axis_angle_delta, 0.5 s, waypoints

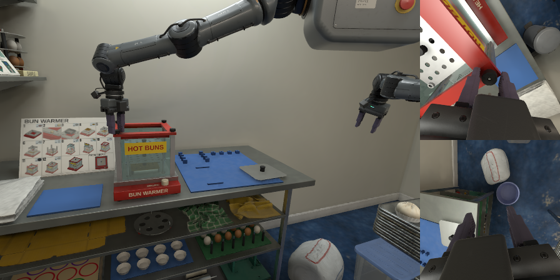R 295 -226 319, 34 0 -94, -67 -70 -24, 56. L 8 826 284, 0 0 -100, -94 33 0, 34. Base. Camera -813 348 482, 96 12 -25, 14 -99 5

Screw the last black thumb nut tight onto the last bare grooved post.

right position: 0.0 0.0 0.0
left position: 0.0 0.0 -0.1; rotation: 0.00 -0.01 1.00 66.3
base: 0.0 0.0 0.0
